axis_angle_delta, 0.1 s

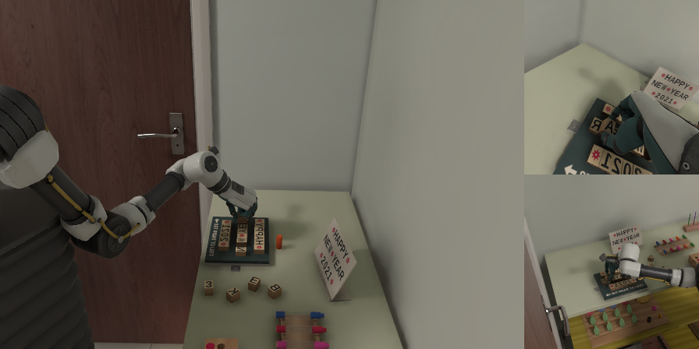R 564 -308 879, 20 11 -97, 47 -88 0, 12, tips 15 28 124, 15 65 125, 7 45 62, -10 43 56, -22 41 51. Base. Camera -385 -855 1583, 79 41 -46, 47 -88 2

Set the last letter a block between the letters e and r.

position: -0.1 -0.1 -0.3; rotation: -0.43 0.90 -0.02 2.2; gripper: 0.0; thumb: 0.1 1.5 -0.4; index: 0.2 -1.3 -0.4; middle: 0.0 0.0 0.0; ring: 0.0 0.0 0.0; little: 0.1 0.0 0.1
base: 0.0 0.0 0.0
